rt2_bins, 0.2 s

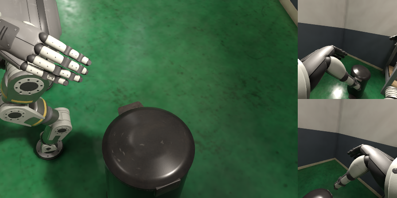R 271 -447 791, 68 2 -74, 45 -81 39, 81, tips 13 -10 103, 18 89 104, 3 90 105, -11 90 102, -24 88 86. L 406 46 744, -35 -73 -58, -81 55 -21, 81, tips 13 10 103, 18 -89 104, 3 -89 105, -11 -90 102, -24 -88 86. Camera 272 -863 1236, 19 55 -81, 97 -25 5

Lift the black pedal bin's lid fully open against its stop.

0 128 128 124 128 129 128 0 128 128 128 128 128 128 128 128 128 128 128 128 128 128 128 128 128 124 128 129 128 0 128 128 128 128 128 128 128 128 128 128 128 128 128 128 128
